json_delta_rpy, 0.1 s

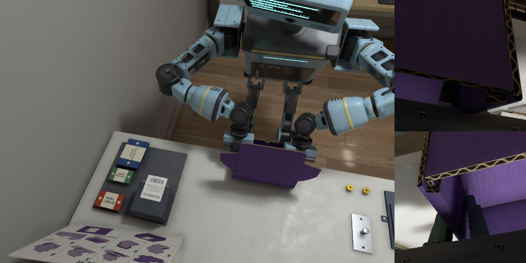R 542 -122 851, 46 3 -88, -3 100 2, 19. L 550 102 843, 58 1 -81, -2 100 0, 9. Base. Camera 1036 -83 1812, -52 -20 -83, -24 97 -7

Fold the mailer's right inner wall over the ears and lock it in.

{"right": {"position": {"x": 2.9, "y": 0.1, "z": -0.1}, "rotation": {"roll": 0.0, "pitch": -2.3, "yaw": 0.0}}, "left": {"grip": 0.00}}
